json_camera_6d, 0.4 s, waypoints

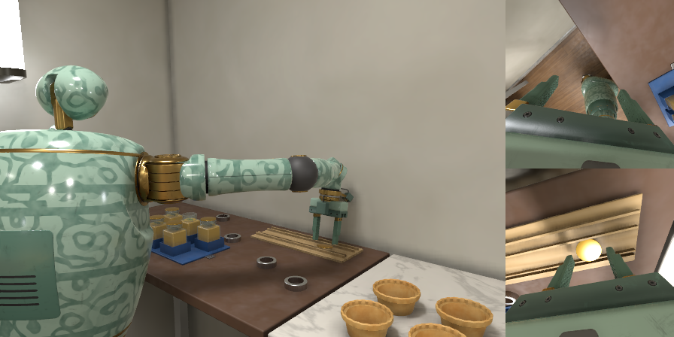R 227 218 1212, -10 99 1, 73 8 -68, 60. L -640 103 1326, 2 99 15, 100 -1 -7, 110. Base. Camera 435, -2 -99 -14
{"right": {"position": [0.227, 0.218, 1.212], "rotation": [0.676, 0.064, 0.734, 0.730, 0.081, -0.679], "gripper": 0.060}, "left": {"position": [-0.640, 0.103, 1.326], "rotation": [0.064, -0.146, 0.987, 0.998, -0.014, -0.067], "gripper": 0.110}, "base": [0.000, 0.000, 0.000]}

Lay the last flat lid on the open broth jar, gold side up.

{"right": {"position": [0.227, 0.235, 1.216], "rotation": [0.674, 0.060, 0.736, 0.731, 0.088, -0.677], "gripper": 0.060}, "left": {"position": [-0.640, 0.103, 1.326], "rotation": [0.064, -0.146, 0.987, 0.998, -0.014, -0.067], "gripper": 0.110}, "base": [0.000, 0.000, 0.001]}
